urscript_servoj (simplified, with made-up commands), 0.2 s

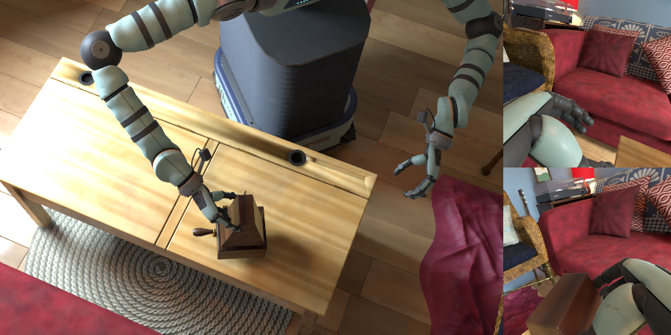R joints 5 89 -12 106 6 10 132, 546 -373 409, 26 78 -57, 95 -32 0, 47, tips 10 0 105, 11 81 105, 5 38 53. L joints 56 43 -38 100 -141 41 -122, 624 22 413, -4 -82 -58, -100 5 0, 46, tips 13 -10 104, 18 -68 105, 4 -69 105. Torso joints 57. Camera 1079 -548 1863, -39 16 -91, 37 93 0
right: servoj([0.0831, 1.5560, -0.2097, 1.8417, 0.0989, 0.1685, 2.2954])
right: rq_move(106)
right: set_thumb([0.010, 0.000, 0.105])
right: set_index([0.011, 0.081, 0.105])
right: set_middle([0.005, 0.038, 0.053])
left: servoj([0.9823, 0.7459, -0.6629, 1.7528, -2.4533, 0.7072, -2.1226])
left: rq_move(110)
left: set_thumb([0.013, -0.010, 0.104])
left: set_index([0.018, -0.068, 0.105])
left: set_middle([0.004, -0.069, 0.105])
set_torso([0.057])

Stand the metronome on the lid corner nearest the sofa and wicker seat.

right: servoj([0.4383, 1.5488, -0.5125, 1.8542, 0.1356, 0.0127, 2.3874])
right: rq_move(154)
right: set_thumb([0.018, 0.035, 0.101])
right: set_index([0.014, 0.048, 0.104])
left: servoj([0.9798, 0.7465, -0.6626, 1.7534, -2.4512, 0.7043, -2.1236])
left: set_middle([0.004, -0.068, 0.105])
